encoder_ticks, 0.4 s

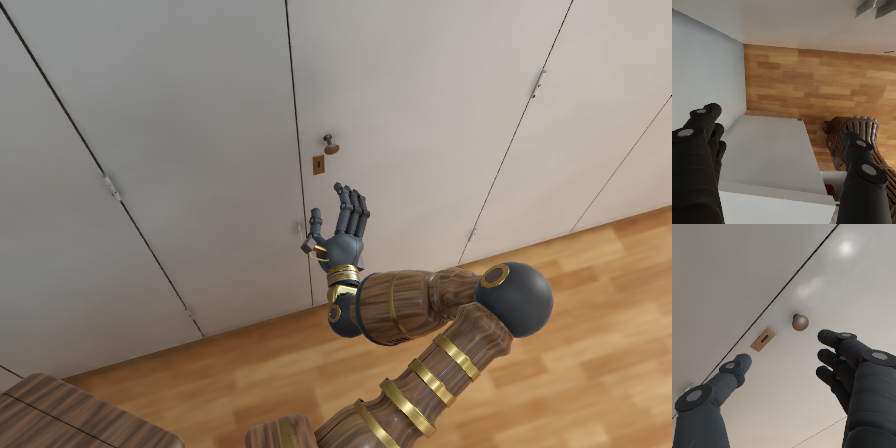R joints -45 118 131 147 77 3, 572 -412 889, 99 -16 -1, -10 -67 73, 73, tips 0 -46 145, 23 44 147, 0 45 147, -23 44 147. L joints -31 133 47 -39 91 -120, 509 688 1045, 0 0 -100, 0 -100 0, 126, tips 0 76 145, 23 -74 147, 0 -74 147, -23 -74 147. Torso joints 544. Camera 5 -246 1865, 47 -15 -87, -29 -96 0
1540,3389,3540,3716,2921,2081,73,0,-46,145,23,44,147,0,45,147,-23,44,147,1693,3559,2581,1606,3084,681,126,0,76,145,23,-74,147,0,-74,147,-23,-74,147,544

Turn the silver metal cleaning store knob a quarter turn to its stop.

1525,3409,3550,3726,2954,2091,73,0,-46,145,23,45,147,0,45,147,-23,44,146,1693,3559,2581,1606,3085,681,126,0,76,145,23,-74,147,0,-74,147,-23,-74,147,544
